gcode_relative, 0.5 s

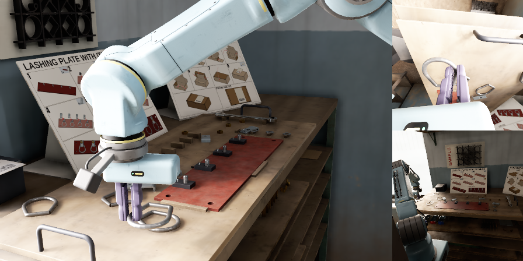R 603 320 901, 0 -1 -100, 96 29 0, 8. Base. Camera 256 816 1187, 41 -87 -26, -91 -42 -2

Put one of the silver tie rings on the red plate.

G91 G1 X-18.0 Y-110.0 Z7.7 A0.5 B0.5 C45.7 S0.0
